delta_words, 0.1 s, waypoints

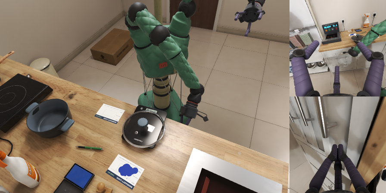R 124 895 521, -39 58 -72, 23 -70 -68, 4. L 455 486 857, -50 7 -86, -83 -30 46, 102. Camera 946, -7 75 66, 100 9 0

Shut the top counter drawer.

R left 6 up 1 near 12 tipaway 0 open 3 L right 0
